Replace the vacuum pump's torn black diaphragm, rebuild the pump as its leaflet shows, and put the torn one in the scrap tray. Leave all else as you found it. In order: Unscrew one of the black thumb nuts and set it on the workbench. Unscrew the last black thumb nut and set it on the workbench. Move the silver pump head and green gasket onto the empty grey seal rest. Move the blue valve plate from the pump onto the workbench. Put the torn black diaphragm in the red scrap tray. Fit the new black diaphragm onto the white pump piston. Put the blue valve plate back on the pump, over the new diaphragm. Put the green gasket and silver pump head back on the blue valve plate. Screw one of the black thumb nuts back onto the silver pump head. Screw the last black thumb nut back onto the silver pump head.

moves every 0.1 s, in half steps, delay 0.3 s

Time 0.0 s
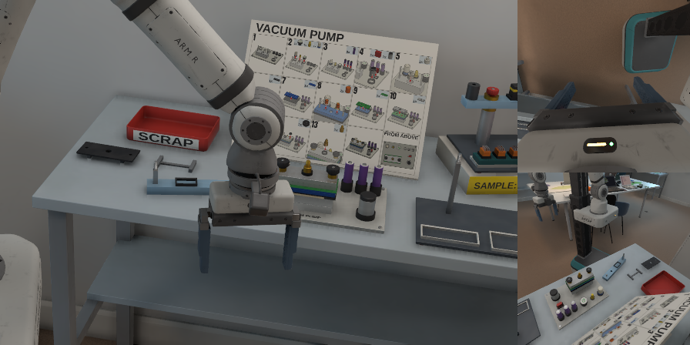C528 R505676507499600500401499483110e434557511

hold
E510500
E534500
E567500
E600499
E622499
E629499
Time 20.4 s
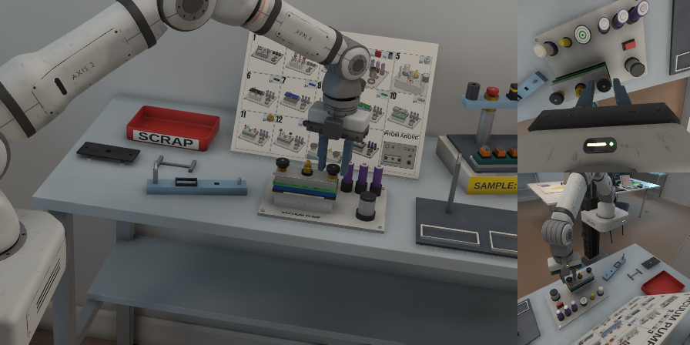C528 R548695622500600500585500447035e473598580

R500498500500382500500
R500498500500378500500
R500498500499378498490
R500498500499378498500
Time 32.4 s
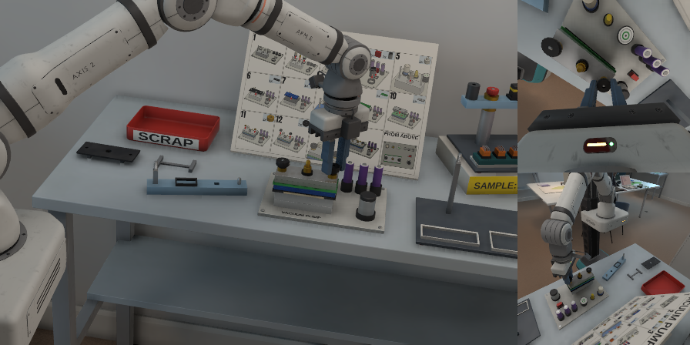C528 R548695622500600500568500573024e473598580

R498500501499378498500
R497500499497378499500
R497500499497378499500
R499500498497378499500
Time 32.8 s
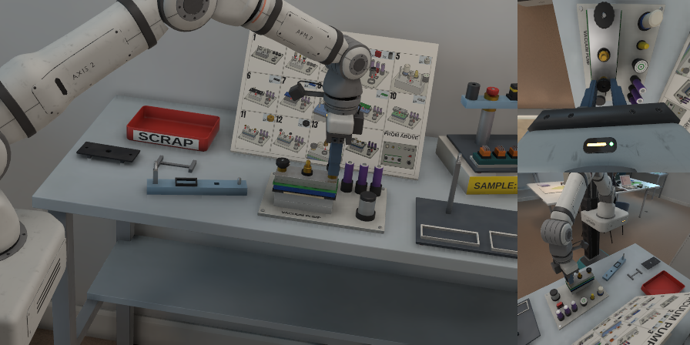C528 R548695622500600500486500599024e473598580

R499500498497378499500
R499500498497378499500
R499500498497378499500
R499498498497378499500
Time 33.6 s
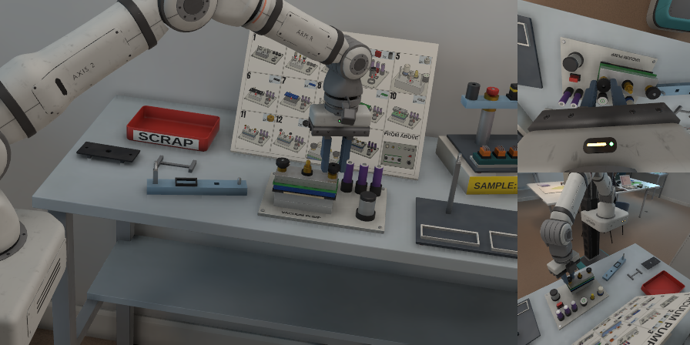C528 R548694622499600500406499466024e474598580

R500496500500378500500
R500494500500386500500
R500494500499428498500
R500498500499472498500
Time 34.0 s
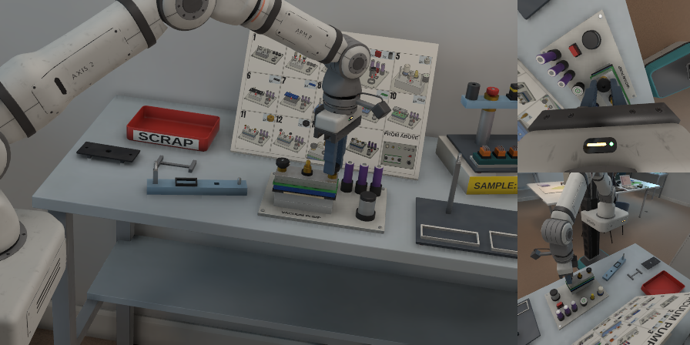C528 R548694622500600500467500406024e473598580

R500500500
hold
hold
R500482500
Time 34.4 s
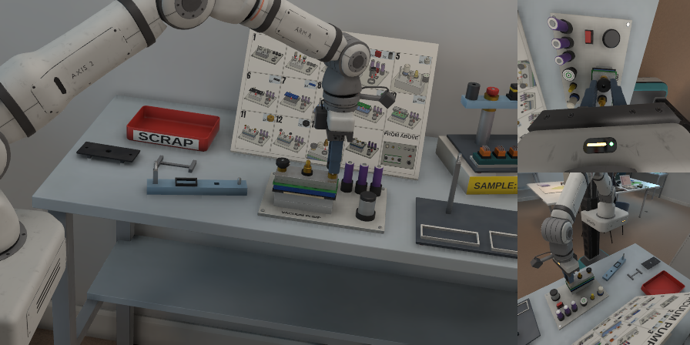C528 R548694622500600500499500400024e473597580

R496466500500504500500
R475462497500522500500
R450470495501544502500
R423482493501568502500
R404494492501586502500
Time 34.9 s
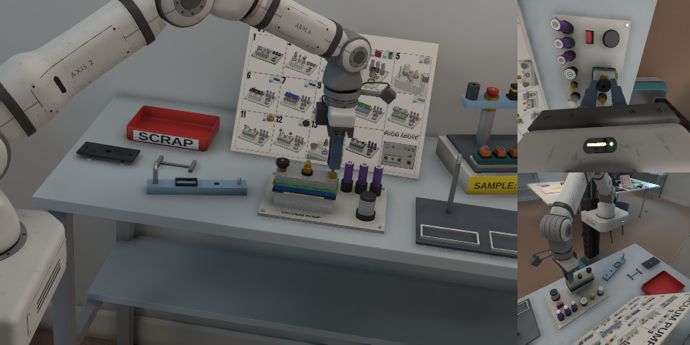C528 R547689622500600500496500400024e471594579

R395500492500594500500
R392498491500596500500
R392498491501596502500
R394500490501596502500
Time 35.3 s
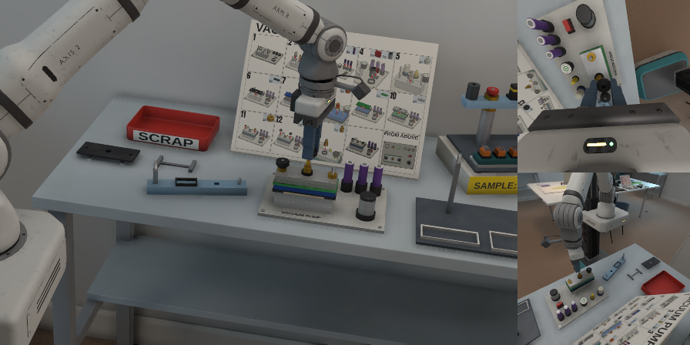C528 R530686621500600500447500415024e459580577

R399504492501598502500
R407510491501596502500
R423532493501572502500
R444556495501546502500
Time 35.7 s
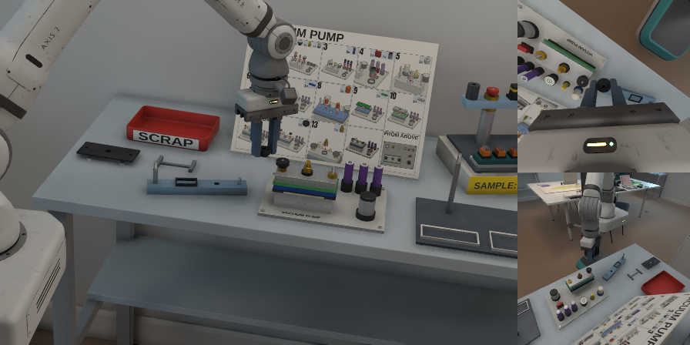C528 R508686619501600500405501469024e446569574

R470578500501522502500
R489588500
R498586501
R500576500500500500500
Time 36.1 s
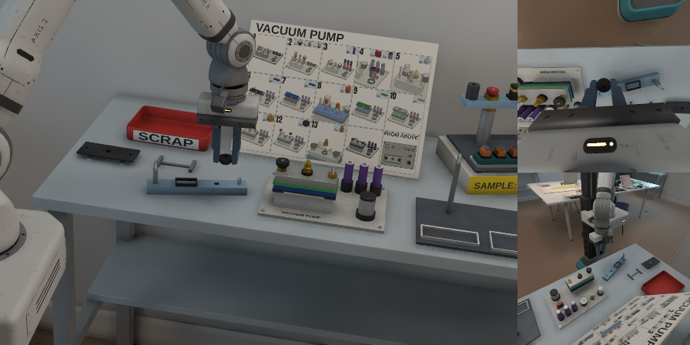C528 R494692617500600500401500513024e443568575

R500558500
R500542500
R500526500
R500518500
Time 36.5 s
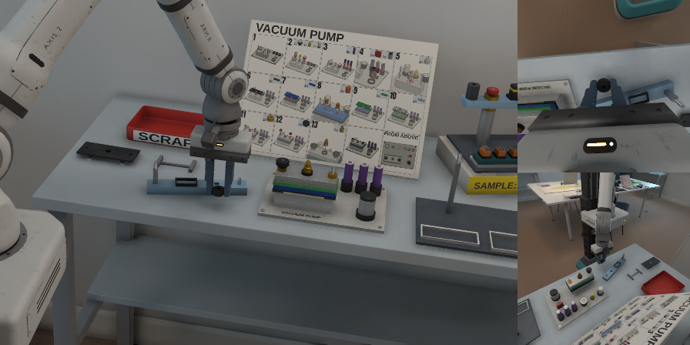C528 R493712617500600500401500517024e452577583

R500510500
hold
hold
R500500500
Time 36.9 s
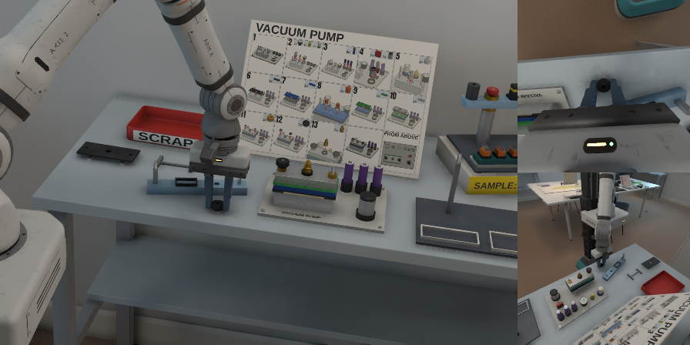C528 R493717617500600500401500517024e454580584

hold
hold
hold
R500500500500500500515
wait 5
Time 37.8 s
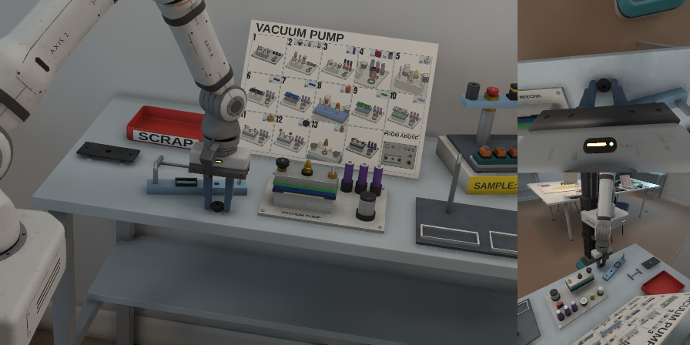C528 R493717617500600500401500517037e453580584

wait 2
R500476500
R500450500
R499422498
R499406498
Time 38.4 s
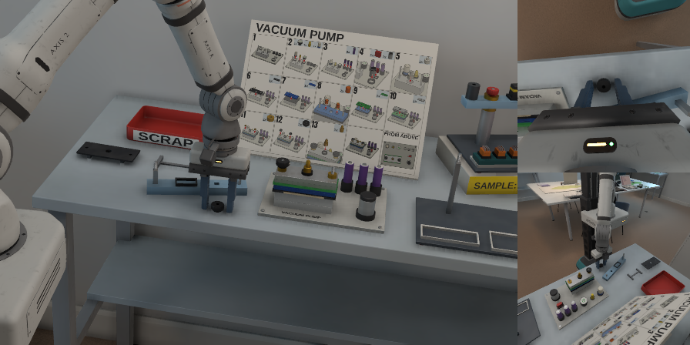C528 R493716617500600500401500517039e453579584

R502398499
R505400502500506500504
R517422504500530500500
R526446506500558500500
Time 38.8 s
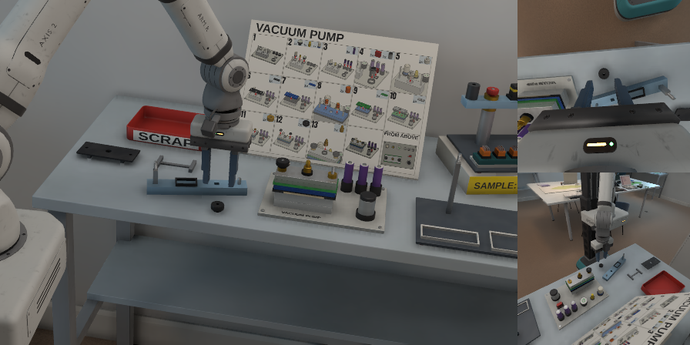C528 R493697617500600500401500517039e444569577

R527470508501584502500
R525482509501602502497
R527492508501610502500
R529494507500612500500
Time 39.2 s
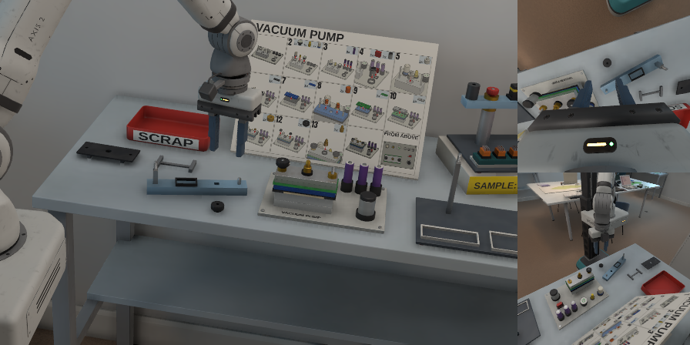C528 R497684619500600500414500552043e441566573

R532498508500610500500
R532498508500610500500
R534500510502612499500
R532500510502612499500
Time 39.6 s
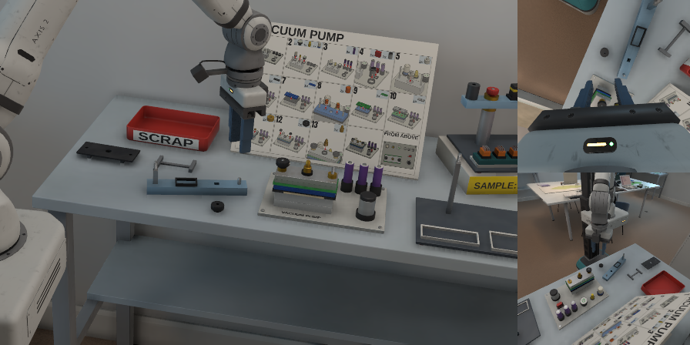C528 R503683620500600500478500597040e444568574

R532500510502610499500
R534498510502610499500
R534500508501612502500
R534500508501612502500
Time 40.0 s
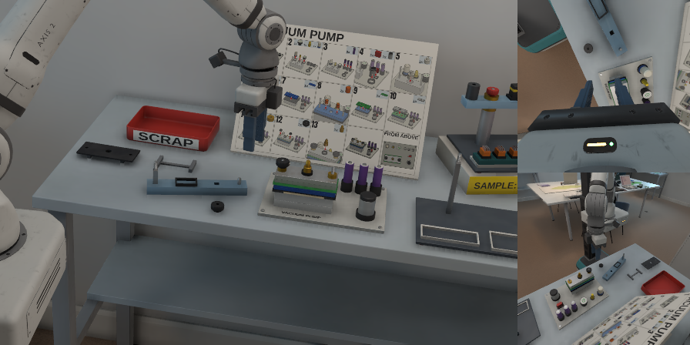C528 R510683622500600500555500583040e448571576

R534500510502610499500
R532498510501608497500
R527500508500604500500
R525502507500594500500
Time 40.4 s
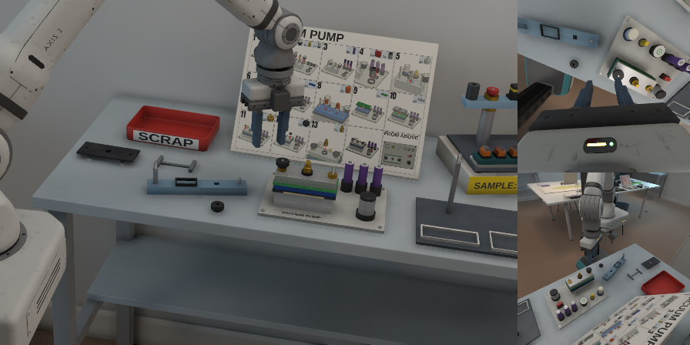C528 R517683624500600500598500518040e453575577

R519512505502564499500
R514520503502534499500
R507516501
hold
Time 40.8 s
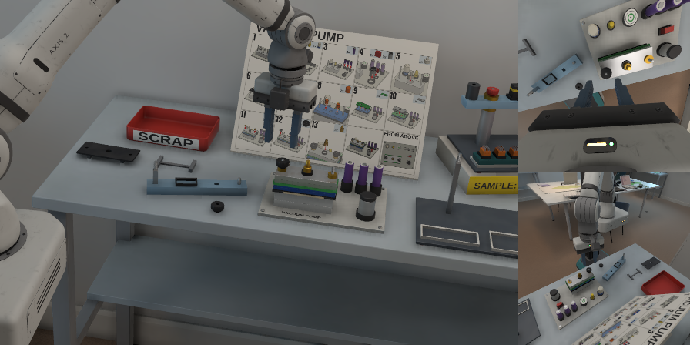C528 R522684626500600500589500455040e456579579

hold
hold
hold
hold
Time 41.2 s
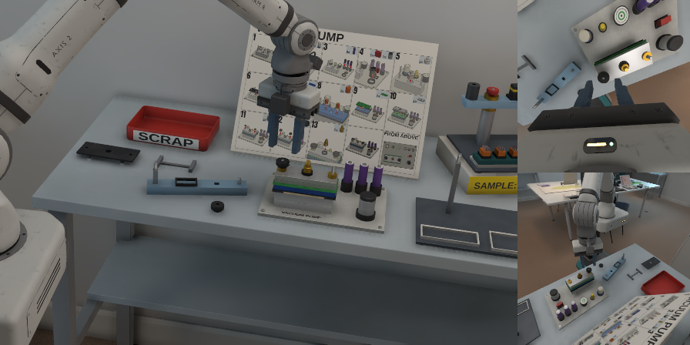C528 R523686626500600500587500451040e457580579

hold
R500520500
R500540500
R500548500
R500540500
R500524500
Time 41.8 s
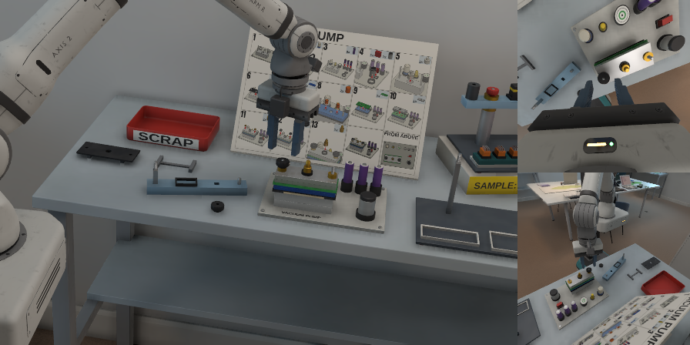C528 R523690626500600500587500451040e459581580

hold
hold
R500500500500500500479
hold
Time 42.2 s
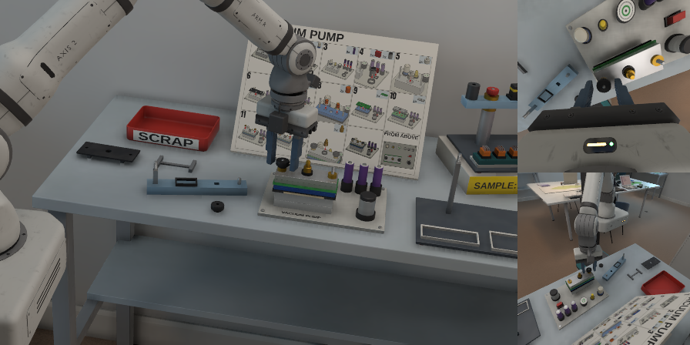C528 R523696626500600500587500451040e460584582

hold
hold
hold
hold
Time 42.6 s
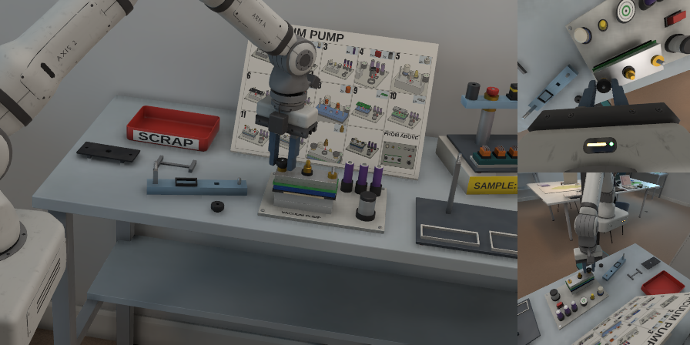C528 R523696626500600500587500451025e460584582

R500498500500500500491
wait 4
R500498500500452500500
R500498500499402498500
R500498500497378499500
R500498500497378499500
R500498500499378498500
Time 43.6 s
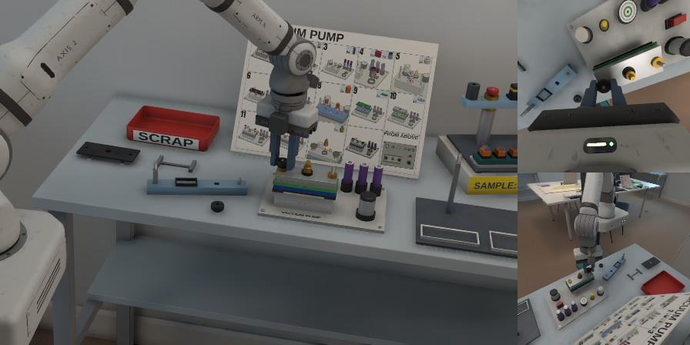C528 R523696626500600500596500471024e460584582

R500498500500378500500
R500498500499378498500
R500498500497378499500
R500498500497378499500
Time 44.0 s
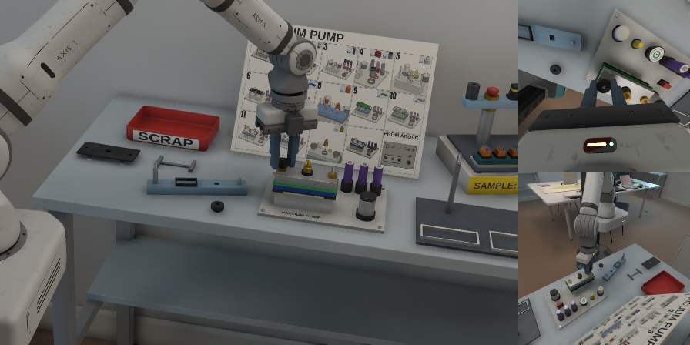C528 R523696626500600500583500556024e460584582

R500498500497378499500
R499498498497378499500
R499498498497376499500
R499498498497376499500
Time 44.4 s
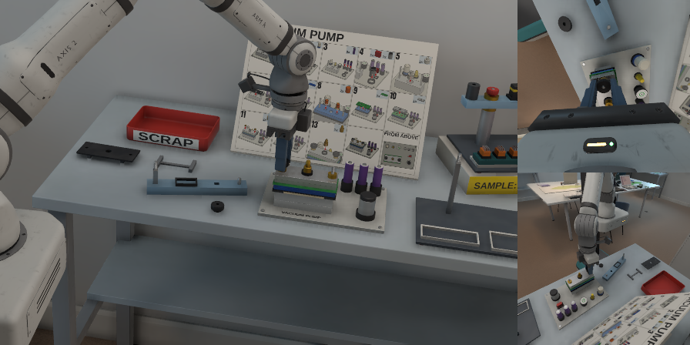C528 R524696626500600500509500600024e460584582

R499498498497378499500
R499498498497378497500
R499498498498378496500
R499498498498378496500
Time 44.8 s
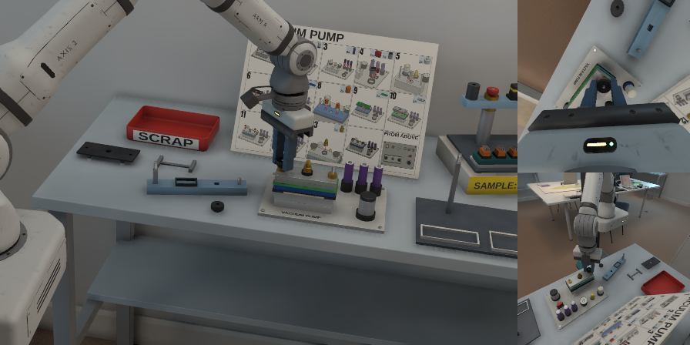C528 R523696626499600501428499570024e461584581

R499498498499378498500
R499498498499378498500
R499498498498378496500
R499498498498378496500
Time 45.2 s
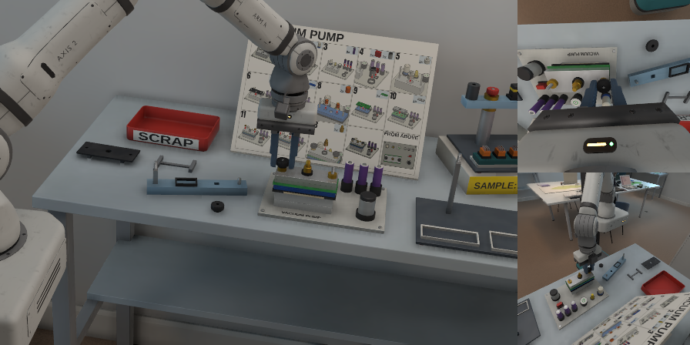C528 R523696626499600500401499489024e460584582

R499498498499378498500
R500498500499378498500
R500498500499386498500
R500498500499426498500
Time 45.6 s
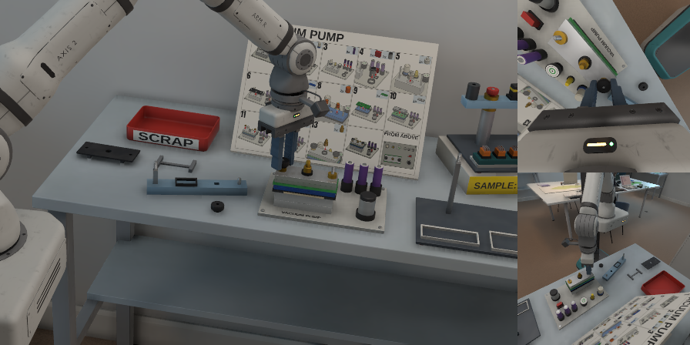C528 R523696626500600500446500416024e460584582

hold
R500498500499494498500
hold
hold
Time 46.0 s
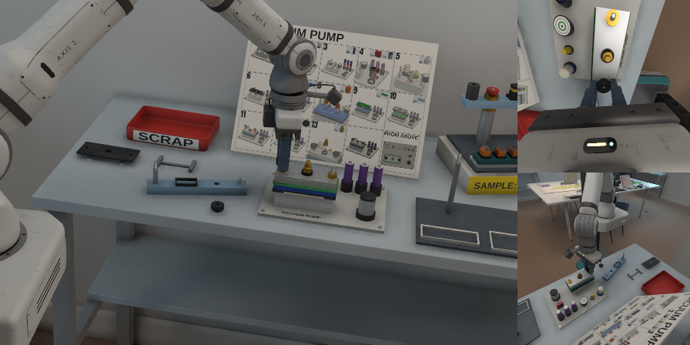C528 R523696626500600500509500400024e460584582

R500498500500502500515
R500498500500512500511
R500498500500552500500
R500498500500596500500
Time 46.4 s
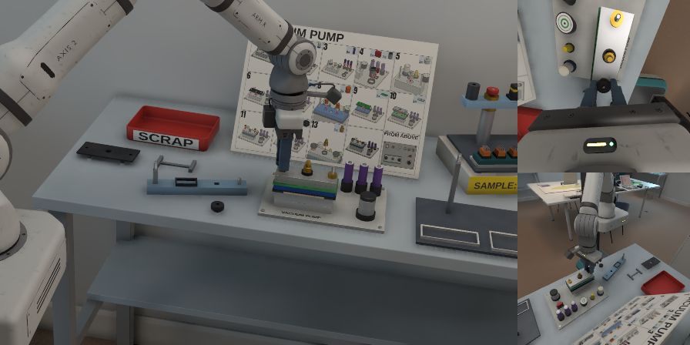C528 R523696626500600500509500400024e460584582

R499500498500618500500
R499500498500622500500
R500500500500622500500
R500500500501622502500
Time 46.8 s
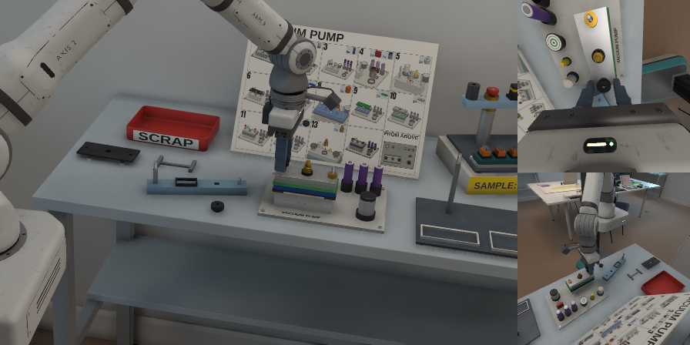C528 R523695626500600500463500407035e460584582

R500500500503622501500
R502500499502622499500
R500500500500622500500
R500500500501622502500
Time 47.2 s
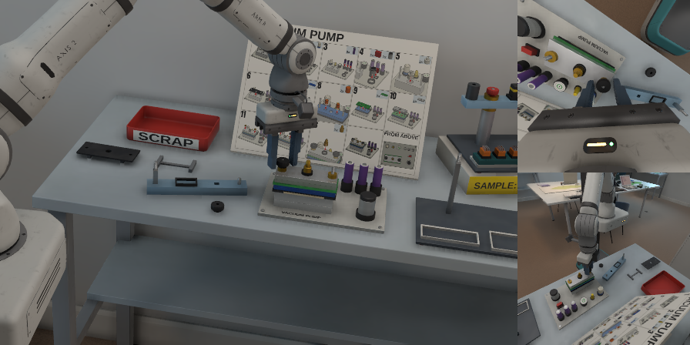C528 R523696626500600500402500480035e460584582

R500500500503622501500
R499498498502622499500
R500498500500622500500
R500500500501622502500
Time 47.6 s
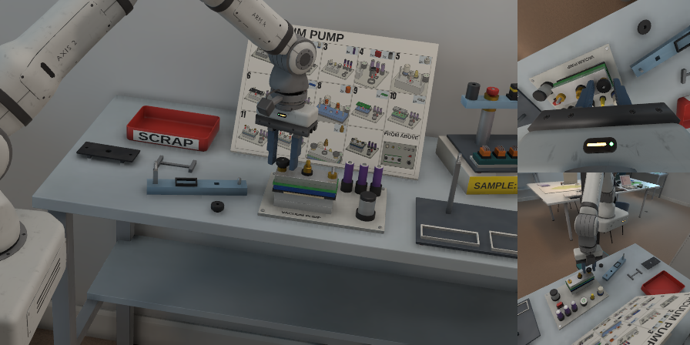C528 R524696626500600500423500564035e460584582

R500500500503622501500
R499500498502622499500
R500500500500622500500
R500500500501622502500
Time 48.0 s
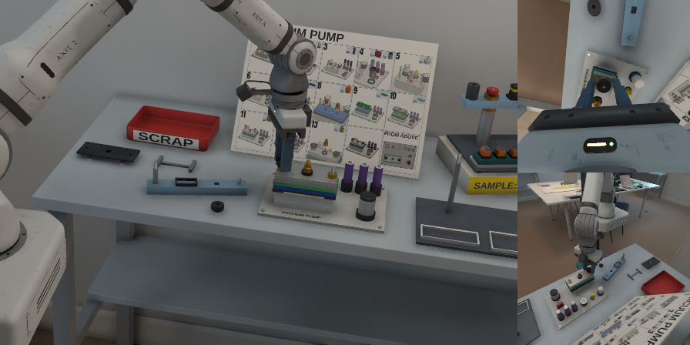C528 R523696626500600500500500600035e460584582

R500500500503622501500
R500498500502624499500
R500498500500624500500
R500500500500622500500
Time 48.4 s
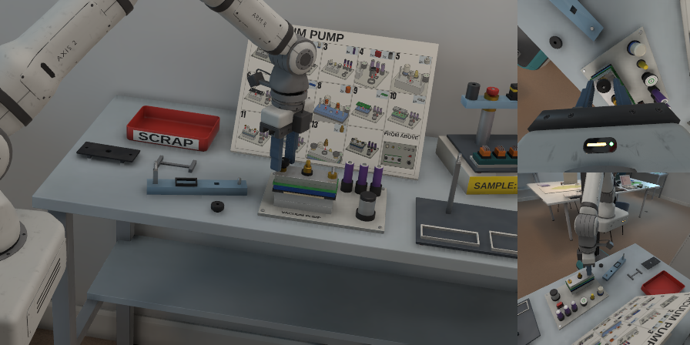C528 R523696626500600500570500571035e460584582

R500500500502618499500
R500500500502606499484
R500500500500568500500
R500500500500522500500
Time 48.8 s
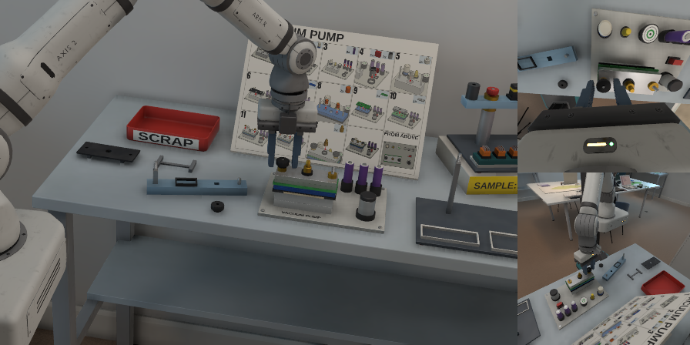C528 R523696626500600500598500480035e460584582

R500500500500458500500
R500500500500406500500
R500500500500382500500
R500498500500378500500
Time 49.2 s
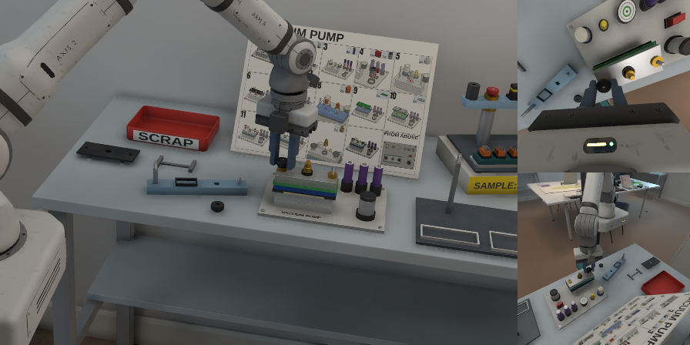C528 R523696626500600500593500463026e460584582

R500498500497378499490
R500498500497378499500
R500498500499378498500
R500498500500378500500
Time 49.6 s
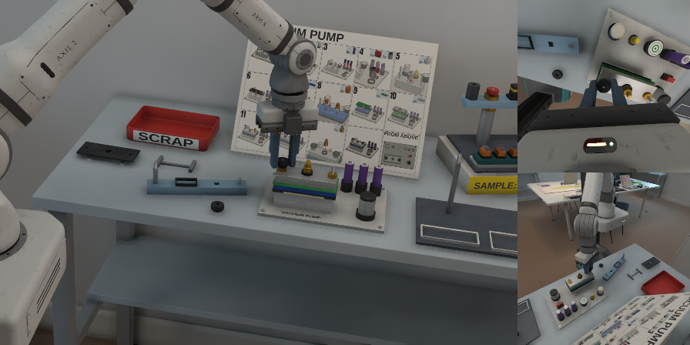C528 R523696626500600500588500547026e460584582

R500498500498378501500
R500498500497378499500
R499498498497378499500
R499498498497376499500
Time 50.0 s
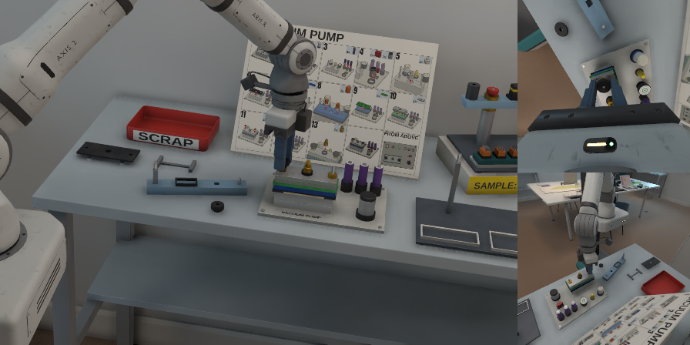C528 R524695626500600500520500598025e460584582

R499498498497376499500
R499498498497378499500
R499498498497378499500
R499498498497378497500
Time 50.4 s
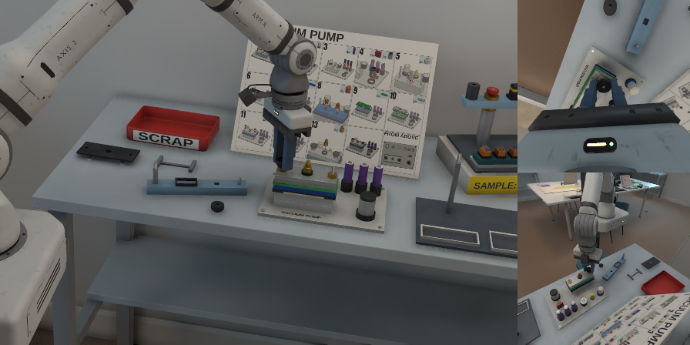C528 R524695626500600501436499577025e460584581

R499498498498378496500
R499498498499378498500
R499498498499378498500
R499498498499378498500
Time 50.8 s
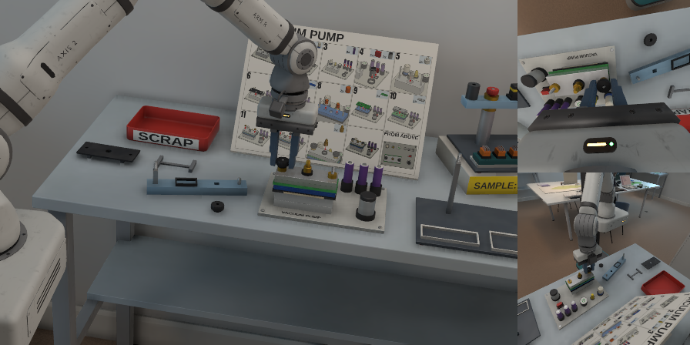C528 R523695626499600500400499500025e460584582

R499498498498378496500
R499498498498378496500
R499498498499378498500
R500498500500386500500
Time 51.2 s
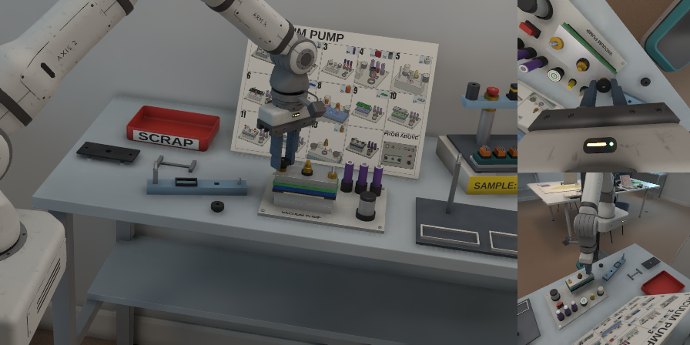C528 R523695626500600500437500422025e460584582

R500498500500426500500
hold
hold
R500498500500500500500
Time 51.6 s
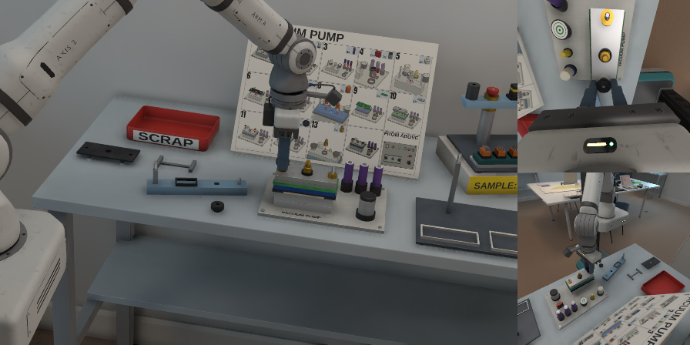C528 R523695626500600500507500400025e460584582

hold
R500498500500500500514
R500498500500502500509
R500498500500512500500
R499500498500552500500
R500500500500594500500
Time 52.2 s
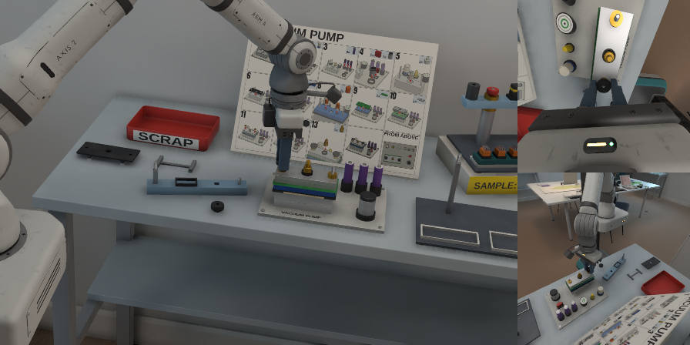C528 R523695626500600500509500400032e460584581

R500500500500616500500
R500500500500622500500
R499500498501622502500
R500500500503622501500
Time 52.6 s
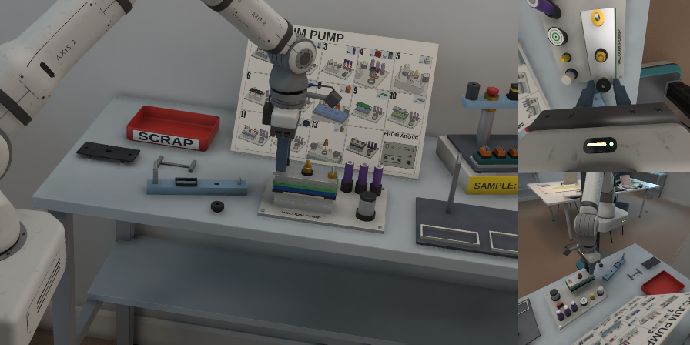C528 R523695626500600500463500407034e460584582

R500500500502622499500
R500500500500622500500
R500500500500622500500
R500500500501622502500
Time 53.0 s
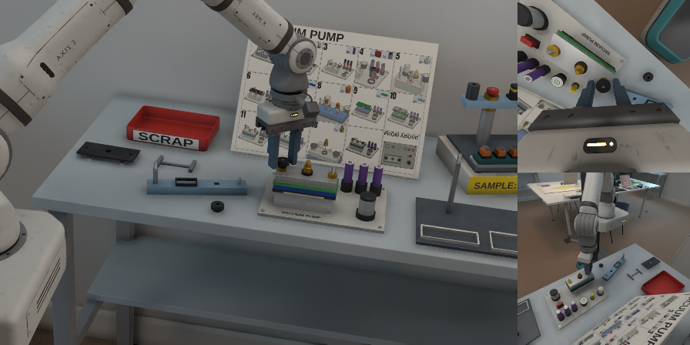C528 R523695626500600500405500470034e460584581

R500500500503622501500
R500500500502622499500
R499500498500622500500
R500498500501622502500
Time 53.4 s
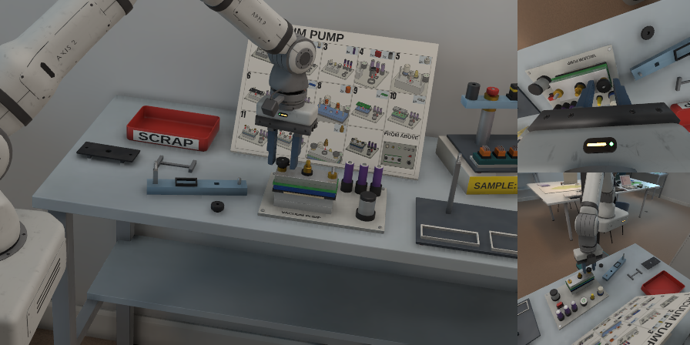C528 R523695626500600500416500554034e460584582

R502498499503624501500
R500500500502624499500
R498500501500622500500
R500500500500622500500
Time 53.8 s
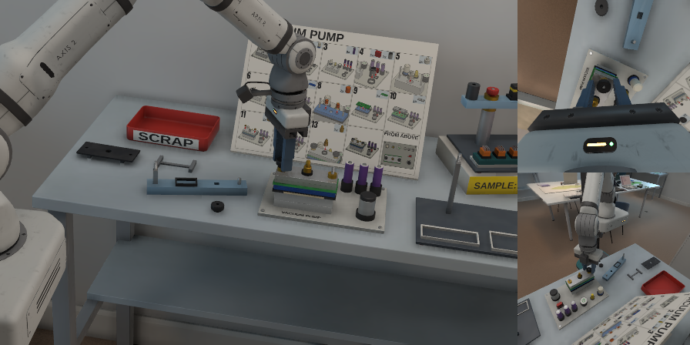C528 R523695626500600500489500599034e460584582

R502500499502622499500
R499500498502622499500
R500498500503622501500
R500498500503620501500
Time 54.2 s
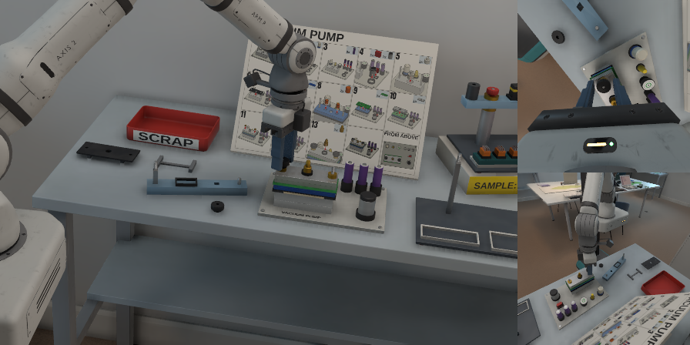C528 R524695626500600499571500571034e460584582

R500500500500618500500
R498500501500608500484
R500500500500570500500
R500500500500522500500
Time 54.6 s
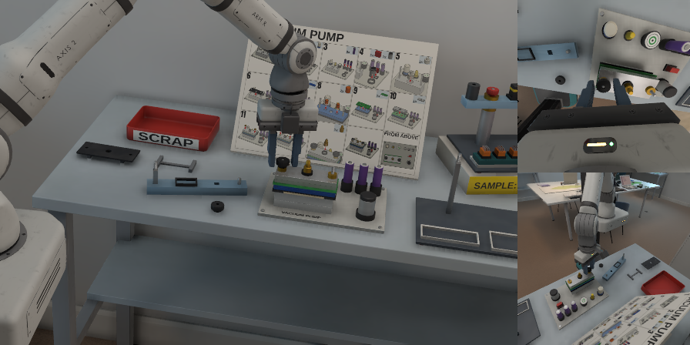C528 R524695626500600500600500491034e460584582

R500500500500458500500
R500500500500406500500
R500500500500382500500
R500500500500378500490
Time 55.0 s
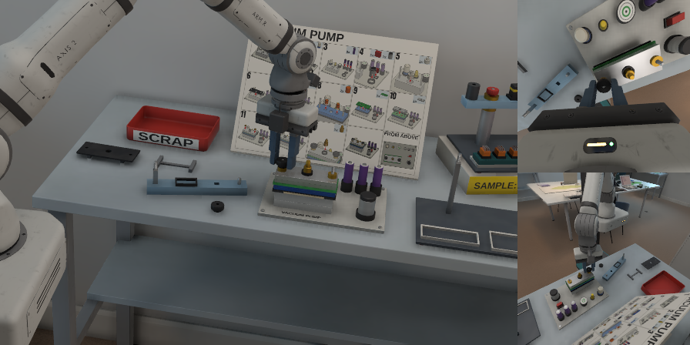C528 R523695626500600500589500455026e460584582

R500500500499378498500
R500500500497378499500
R500498500497378499500
R500498500499376498500
